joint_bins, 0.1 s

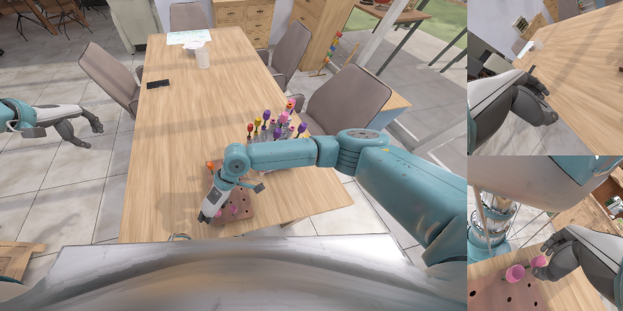R joints 64 15 -96 104 86 -59 -50, 236 48 139, 0 -1 -100, -68 73 -1, 38, tips 15 20 124, 21 73 125, 4 73 125. L joints 52 93 -52 123 71 -52 32, 419 401 319, 0 0 -100, -99 10 0, 41, tips 15 -19 124, 21 -75 126, 4 -75 125. Torso joints 389. Base. Head -2 57. Camera 112 -2 672, 54 -2 -84, -4 -100 0

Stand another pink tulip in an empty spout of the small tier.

125 128 127 125 127 130 124 103 128 128 128 128 128 128 128 128 128 128 128 128 128 128 128 128 111 128 128 128 128 128 128 128 128 128 128 128 128 128 128 128
